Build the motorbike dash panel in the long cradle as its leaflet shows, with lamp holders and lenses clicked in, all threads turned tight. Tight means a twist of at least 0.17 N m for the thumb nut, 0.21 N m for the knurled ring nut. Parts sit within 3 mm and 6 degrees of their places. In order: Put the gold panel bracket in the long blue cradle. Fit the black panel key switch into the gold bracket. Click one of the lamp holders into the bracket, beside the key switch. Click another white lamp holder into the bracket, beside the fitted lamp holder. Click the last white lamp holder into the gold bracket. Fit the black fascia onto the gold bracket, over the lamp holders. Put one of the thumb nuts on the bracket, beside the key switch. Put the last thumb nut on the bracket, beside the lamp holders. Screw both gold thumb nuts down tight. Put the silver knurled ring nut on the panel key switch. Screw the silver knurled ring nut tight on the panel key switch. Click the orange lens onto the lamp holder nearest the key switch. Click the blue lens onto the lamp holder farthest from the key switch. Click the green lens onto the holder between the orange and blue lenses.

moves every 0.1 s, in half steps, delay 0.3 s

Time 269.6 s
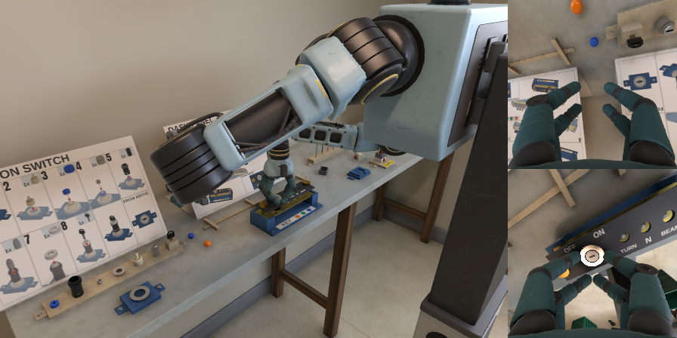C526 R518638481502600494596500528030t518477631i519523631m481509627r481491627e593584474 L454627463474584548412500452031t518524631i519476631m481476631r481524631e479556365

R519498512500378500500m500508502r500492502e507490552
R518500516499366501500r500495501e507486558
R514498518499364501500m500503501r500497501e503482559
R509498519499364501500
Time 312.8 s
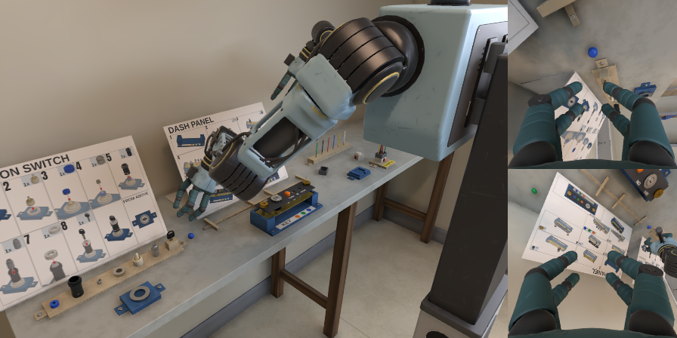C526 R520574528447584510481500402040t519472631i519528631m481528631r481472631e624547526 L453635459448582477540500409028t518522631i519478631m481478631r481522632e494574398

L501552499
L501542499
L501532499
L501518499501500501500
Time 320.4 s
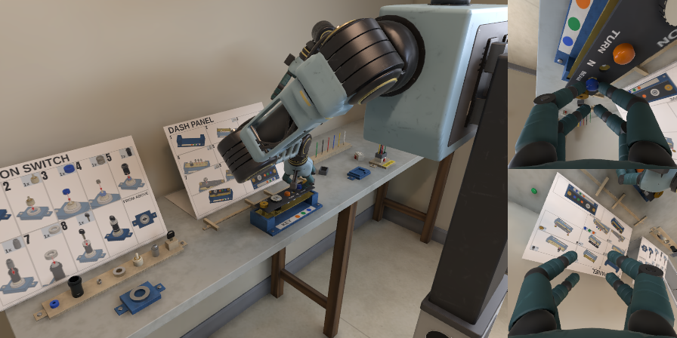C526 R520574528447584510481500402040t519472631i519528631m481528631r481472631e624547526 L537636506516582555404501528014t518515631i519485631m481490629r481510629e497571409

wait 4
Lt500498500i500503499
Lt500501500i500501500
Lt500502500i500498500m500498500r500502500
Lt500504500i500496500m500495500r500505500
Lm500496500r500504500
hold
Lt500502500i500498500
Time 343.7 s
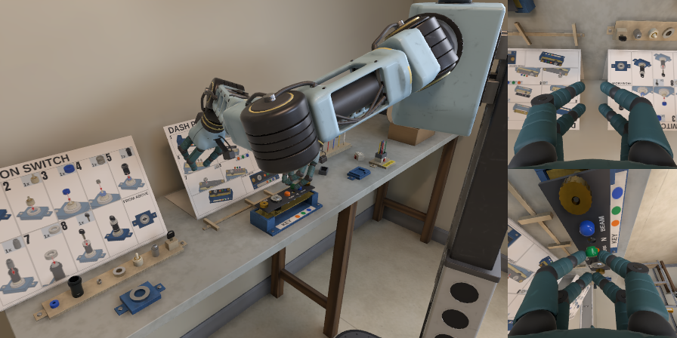C526 R529632497450579465556498417013t519484631i519514632m481506632r481493632e620568553 L464597459462584539428500430020t519518631i519482631m481482631r481518632e510543365

R505506507478500512500
R503508506486502509500t500506498
R502508504493502505500
hold
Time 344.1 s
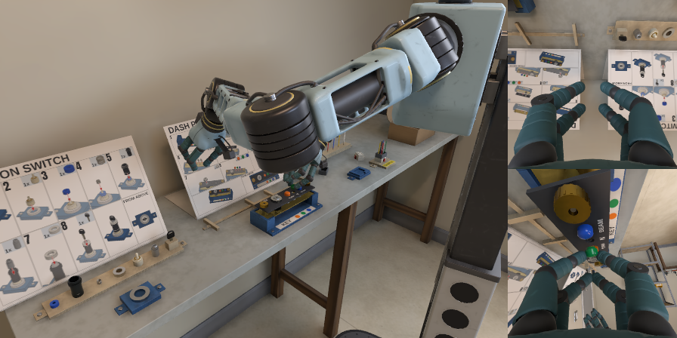C526 R529632498444567452557489418012t519485631i519513631m481505631r481494631e624566555 L464597459462584539428500430020t519518631i519482631m481482631r481518632e510543365

R503500500
hold
hold
hold
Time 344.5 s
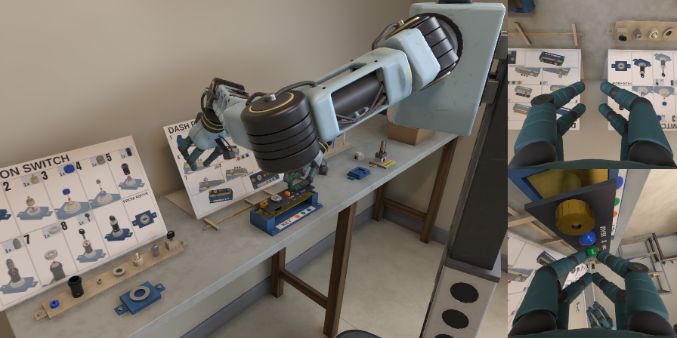C526 R529633498441562448557486419012t519485631i519513631m481505631r481494631e624565555 L464597459462584539428500430020t519518631i519482631m481482631r481518632e510543365

hold
R503498497
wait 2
R501500499
hold
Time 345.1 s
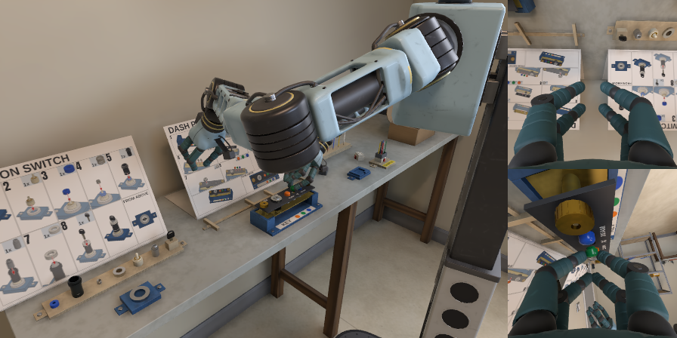C526 R529633498441562448557486419012t519485631i519513631m481505631r481494631e624565556 L464597459462584539428500430020t519518631i519482631m481482631r481518632e510543365

hold
R501500499
R500502497
R500506497
R501506499
R501506499
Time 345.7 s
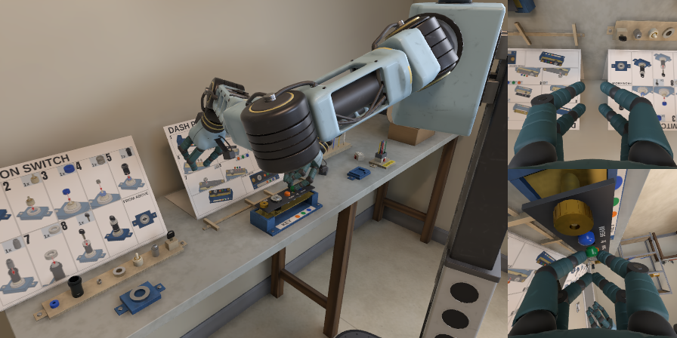C526 R529634498441562448557486419012t519485631i519513631m481505631r481494631e624565555 L464597459462584539428500430020t519518631i519482631m481482631r481518632e510543365

R503504500
R503504500
hold
hold
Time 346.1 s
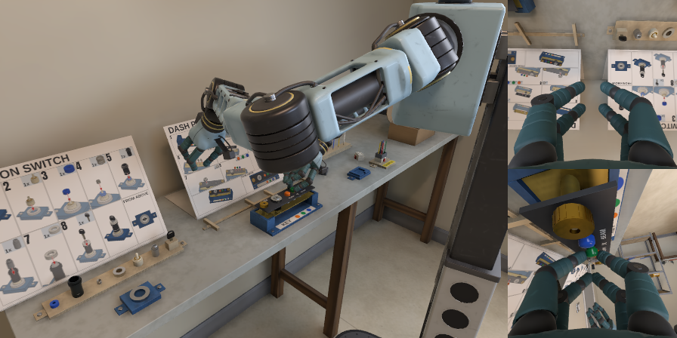C526 R529635498441562448557486419012t519485631i519513631m481505631r481494631e624566555 L464597459462584539428500430020t519518631i519482631m481482631r481518632e510543365

hold
R501502499
hold
Rt500503499i500494497m500490496r500509496
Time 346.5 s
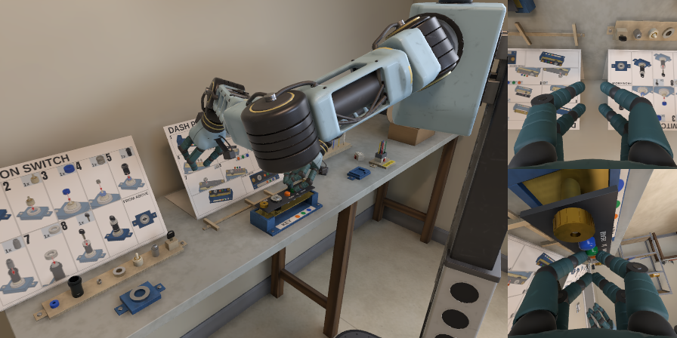C526 R529635498441561448557486419009t518486630i519512631m481505631r481494631e624566555 L464596459462584539428500430020t519518631i519482631m481482631r481518632e510543365

hold
hold
R503496497503498500500
R501488496506496497500
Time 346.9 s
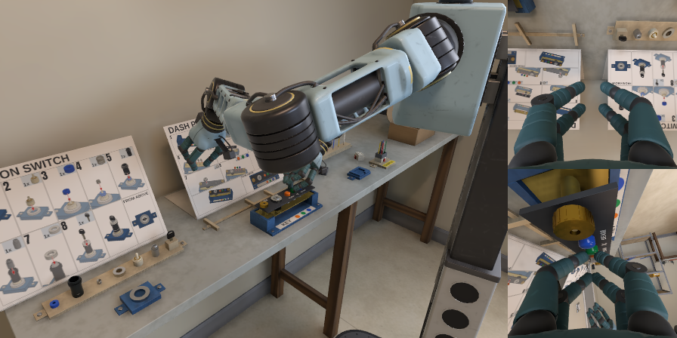C526 R529635498441561448557486419006t518488630i519510630m481505631r481494631e624566555 L464597459462584539428500430020t519518631i519482631m481482631r481518632e510543365

R500486494515494492500
R500488494523490489500
R500492494529488486500i500499500m500491496
R498494493529486486500t500501500i500499500m500490495r500510496
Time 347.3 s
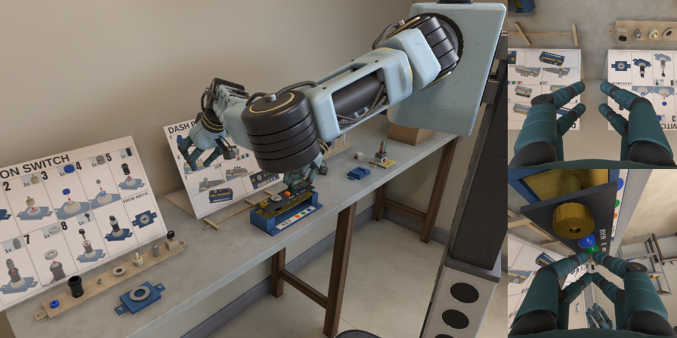C526 R529634498441563448557487419004t518488630i519508629m481505632r481494631e624565555 L464597459462584539428500430020t519518631i519482631m481482631r481518632e510543365

R498496496525490487500t500501502i500502503m500499499r500502500
R501498496515494492500
Rt500502502i500501503
Rt500504500i500498501
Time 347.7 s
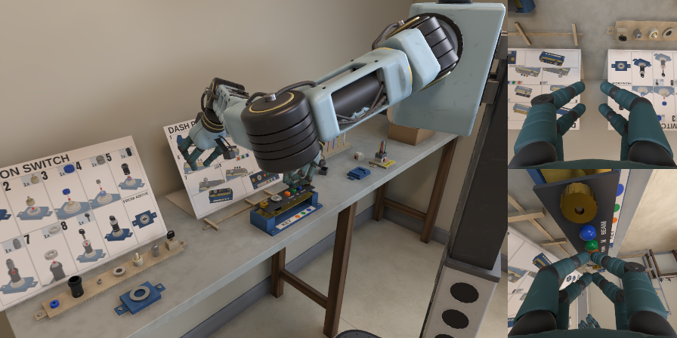C526 R529633497450574455562494421000t518490629i519505628m481505632r481494631e620565555 L464596459462584539428500430020t519518631i519482631m481482631r481518632e510543365

Rt500505500i500497500r500503499
R503500500t500504498i500495498m500493497r500508497
R503504500t500505497i500492496m500489495r500511495
R501508501t500503498i500494497m500492497r500508497
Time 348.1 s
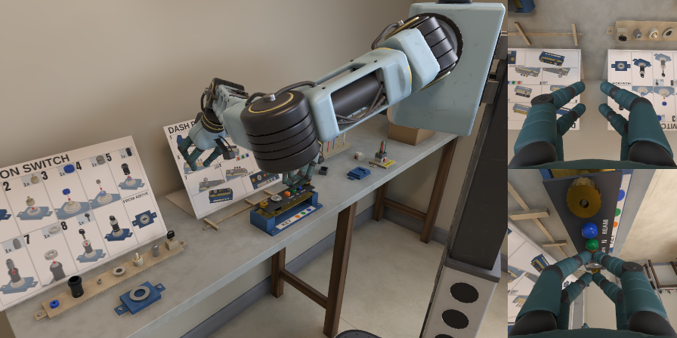C526 R529633497453578459564497423000t518492631i519507631m481507632r481493632e618565555 L464597459462584539428500430020t519518631i519482631m481482631r481518632e510543365

R501512501i500495498r500507497
R501512501i500495498
R501516501t500506498i500490496m500487495r500513495
R503520503m500487494r500513494
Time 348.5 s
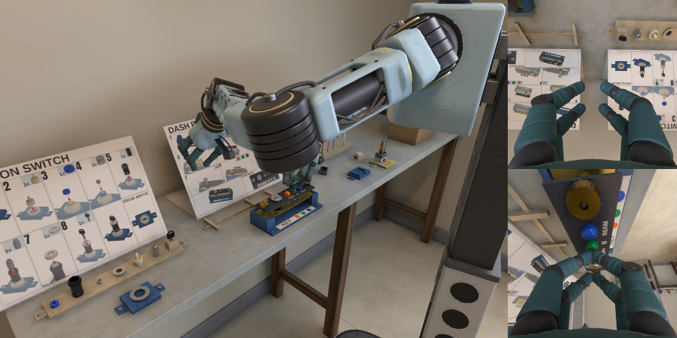C526 R529633497453578459564497423000t518494631i519506631m481506631r481494632e618565555 L464597459462584539428500430020t519518631i519482631m481482631r481518632e510543365

R503522503
R503524506t501507497
hold
R503524506
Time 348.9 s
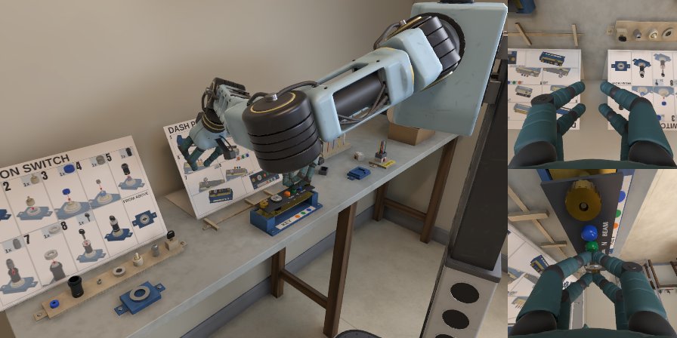C526 R529634497453578458564497423000t518493631i519505630m481506632r481494632e618566554 L464596459462584539428500430020t519518631i519482631m481482631r481518632e510543365

hold
hold
R503526506
R503528506
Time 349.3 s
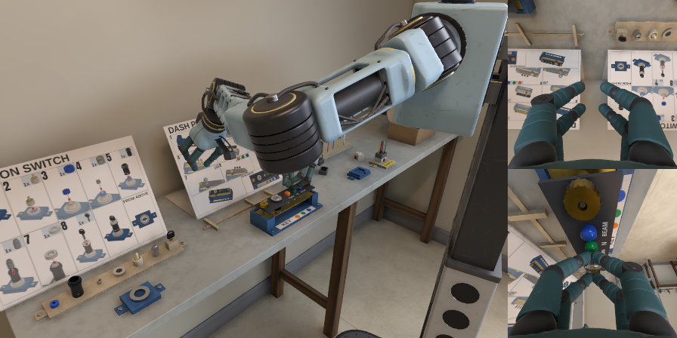C526 R529634496453578458564497423000t518493631i519505629m481506632r481495632e617566554 L464596458462584539428500430020t519518631i519482631m481482631r481518632e510544366

R505530507
hold
hold
R503506508i500492498
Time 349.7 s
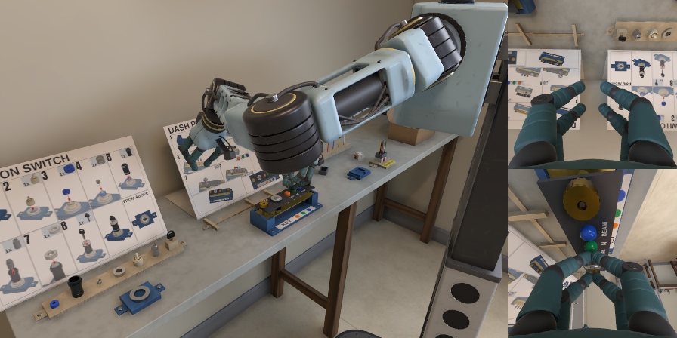C526 R529634496453578458564497423000t518493631i519505629m481506632r481495632e617566554 L464596458462584539428500430020t519518631i519482631m481482631r481518632e510544366

R503484508t501503498i500497500m500493496r500507496
R502468507t501496499i500507501m500504498r500496498
R503456503t500490500i500512501m500511499r500488499
R507464498t500490500i500512501m500511500
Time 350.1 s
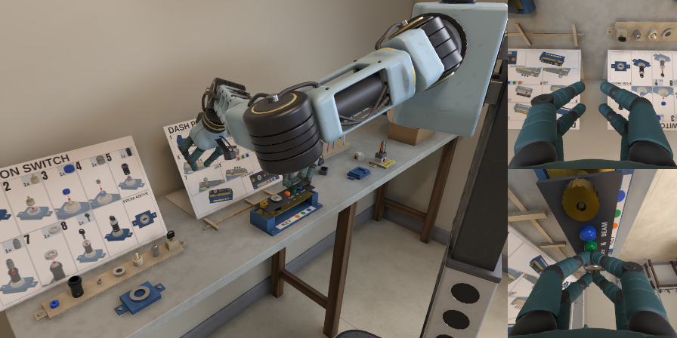C526 R529634496453578458564497423000t518492631i519504629m481506632r481495632e617566554 L464596458462584539428500430020t519518631i519482631m481482631r481518632e510544366

R506478497i500509501
hold
Rm500502500r500498500
hold
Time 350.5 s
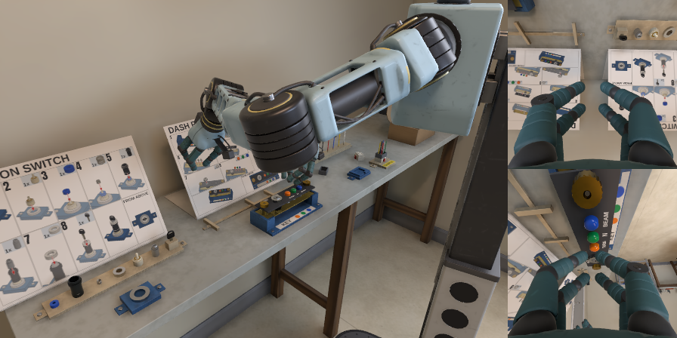C526 R529629498454578459563497423013t518485631i519514631m481514631r481486631e619564556 L464597459462584539428500430020t519518631i519482631m481482631r481518632e510543365

hold
hold
R502476513500506500500t500488500i500512500m500513500r500487500
R499452531501514499500t500480500i500520500m500520500r500480500
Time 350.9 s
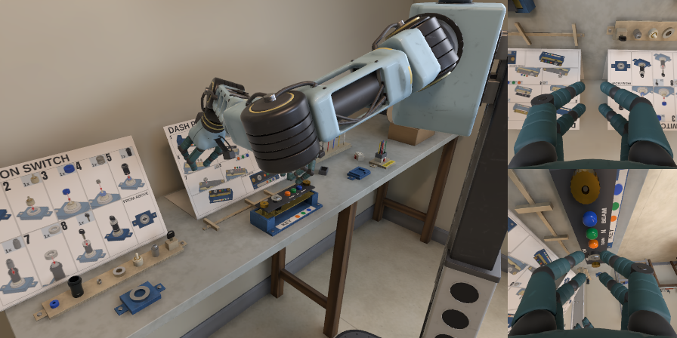C526 R529628497453578459564497423020t519482631i519518631m481518631r481482631e619563556 L464597459462584539428500430020t519518631i519482631m481482631r481518632e510543365

R493426561503530497500
R492416584505546494500
R488408600507556493500t500497500
R488406605507560493500
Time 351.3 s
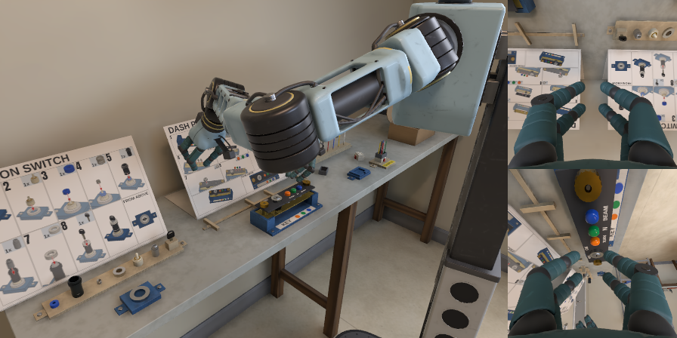C526 R528625499452578460561497421039t519472631i519527631m481527632r481473631e620562557 L464596459462584539428500430020t519518631i519482631m481482631r481518632e510543365

R487410601505556494500
R488420591505550494500
R491436573504540496500
R494454554504530496500
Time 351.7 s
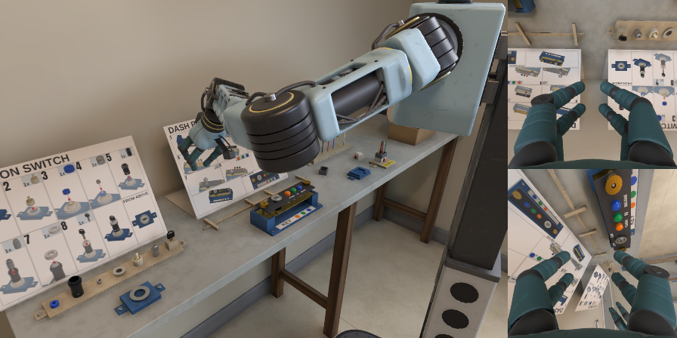C526 R526610515446581478536498407059t519462631i519537631m481537631r481463631e624556561 L464596459462584539428500430020t519518631i519482631m481482631r481518632e510543365

R497474530
hold
R501496501500502500500
hold
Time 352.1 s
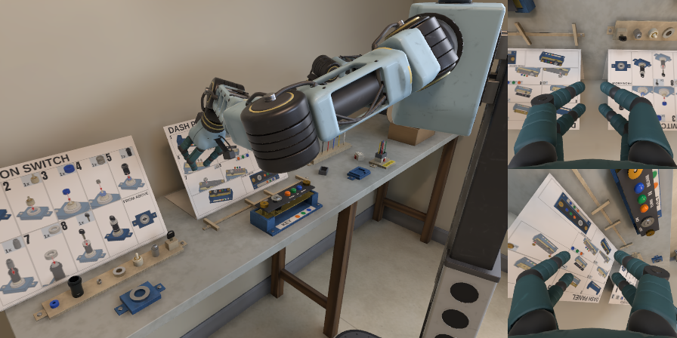C526 R524598529445583494511499401060t519462631i519538631m481537631r481462631e625551564 L464597459462584539428500430020t519518631i519482631m481482631r481518632e510543365

hold
R503500500
hold
hold
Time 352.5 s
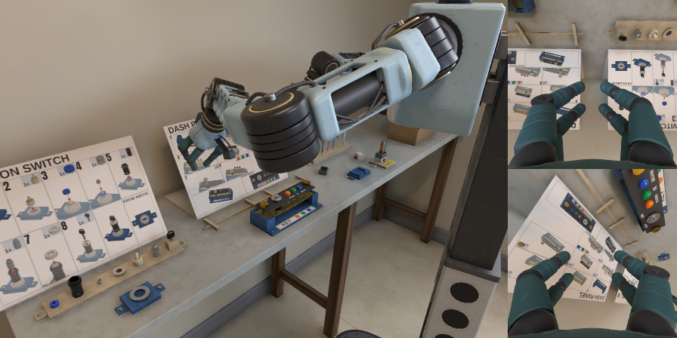C526 R524597531446584496507500400060t519462631i519538631m481537631r481462631e624551564 L464597459462584539428500430020t519518631i519482631m481482631r481518632e510543365

hold
hold
hold
hold
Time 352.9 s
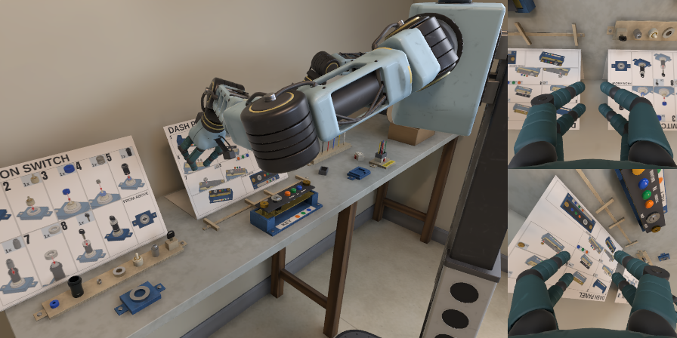C526 R524597531446584496507500400060t519462631i519538631m481537631r481462631e624551564 L464597459462584539428500430020t519518631i519482631m481482631r481518632e510543365

hold
hold
hold
hold
